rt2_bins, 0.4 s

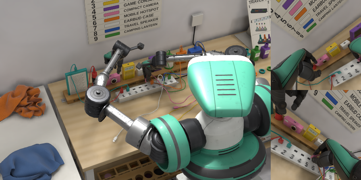R 648 -4 83, 2 2 -100, 100 -3 2, 0, tips 14 37 125, 16 56 126, 7 45 63, -10 42 56, -22 42 51. L 678 146 171, 0 1 -100, -100 1 0, 14, tips 15 -26 124, 15 -67 125, 7 -43 74, -10 -40 66, -22 -39 59. Base. Camera -654 649 1324, 67 -31 -67, -41 -91 1

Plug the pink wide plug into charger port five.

0 129 129 121 129 127 127 255 128 128 128 128 128 128 128 128 128 128 128 128 128 128 128 128 128 128 128 128 128 218 128 128 128 128 128 128 128 128 128 128 128 128 128 128 128 128 128 128
